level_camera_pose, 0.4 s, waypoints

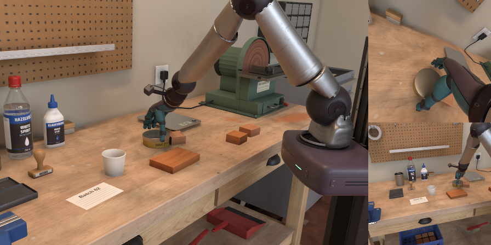R -79 449 1266, -12 99 -4, -47 -2 88, 96, tips 16 -20 119, 21 114 120, 4 114 121, -12 115 117, -28 112 97. Camera 490, 2 30 95, 100 -5 0
R480612566488599496453498588096t500500500i500500500m500500500r500500500l500500500

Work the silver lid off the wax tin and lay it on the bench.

R480612566495600499453498588096t499500500m500500501l500499500
